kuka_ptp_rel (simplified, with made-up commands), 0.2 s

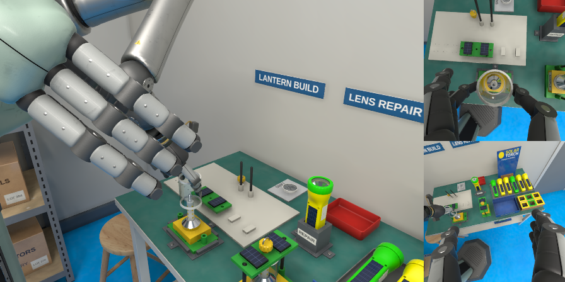R joints 114 78 -77 141 -70 11 -142, 457 -206 484, 53 43 -73, 60 -80 -3, 126, tips 0 -75 145, 23 74 147, 0 74 147, -23 74 147. L joints 109 12 -132 131 -74 -17 -20, 405 195 178, 27 34 -90, 72 -70 -4, 53, tips 0 36 145, 23 -79 145, 0 -34 146, -23 -79 145. Torso joints 840. Base. Camera 569 -464 587, -14 90 -41, 99 14 -2

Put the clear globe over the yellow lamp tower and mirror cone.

R: PTP_REL {A1 0.06, A2 0.29, A3 0.08, A4 0.19, A5 0.02, A6 0.14, A7 -0.03}
L: PTP_REL {A1 -4.12, A2 -1.41, A3 -1.86, A4 -2.92, A5 0.78, A6 -3.34, A7 -0.04}
L: GRIP(37.5)
